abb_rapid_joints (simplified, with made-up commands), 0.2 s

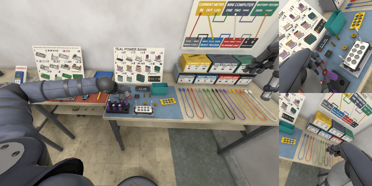R joints 113 53 -69 120 -93 102 -114, 444 -192 440, 0 0 -100, 100 0 0, 96, tips 15 -12 123, 21 106 124, 4 106 125, -13 107 122, -28 104 102. L joints 68 68 -82 121 47 -59 54, 502 255 123, 0 0 -100, -99 16 0, 5, tips 18 -32 106, 18 -60 108, 6 -45 63, -10 -41 57, -21 -41 52. Torso joints 760. Base. Camera 126 28 620, 66 24 -71, 34 -94 0
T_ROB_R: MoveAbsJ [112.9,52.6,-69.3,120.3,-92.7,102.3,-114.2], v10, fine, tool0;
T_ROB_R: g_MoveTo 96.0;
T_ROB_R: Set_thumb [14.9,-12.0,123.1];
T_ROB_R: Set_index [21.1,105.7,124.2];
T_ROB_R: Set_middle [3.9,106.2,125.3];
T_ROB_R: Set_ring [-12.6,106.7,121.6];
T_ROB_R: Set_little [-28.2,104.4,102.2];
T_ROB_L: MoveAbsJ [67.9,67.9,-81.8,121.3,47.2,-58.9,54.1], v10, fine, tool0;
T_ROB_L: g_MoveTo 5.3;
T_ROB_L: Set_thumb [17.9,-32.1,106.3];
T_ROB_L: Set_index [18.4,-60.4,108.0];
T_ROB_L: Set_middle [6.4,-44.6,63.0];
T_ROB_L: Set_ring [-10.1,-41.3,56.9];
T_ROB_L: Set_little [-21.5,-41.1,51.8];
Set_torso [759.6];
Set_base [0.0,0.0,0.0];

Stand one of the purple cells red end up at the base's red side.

T_ROB_R: MoveAbsJ [112.9,52.6,-69.4,120.2,-92.8,102.3,-114.3], v10, fine, tool0;
T_ROB_L: MoveAbsJ [71.5,62.6,-78.9,122.1,47.7,-70.6,62.5], v300, fine, tool0;
T_ROB_L: g_MoveTo 0.0;
T_ROB_L: Set_thumb [18.6,-41.5,101.7];
T_ROB_L: Set_index [20.3,-50.3,103.1];
T_ROB_L: Set_middle [6.4,-44.8,62.6];
T_ROB_L: Set_ring [-10.1,-42.3,55.9];
T_ROB_L: Set_little [-21.1,-41.3,51.5];
Set_base [0.1,0.0,0.0];
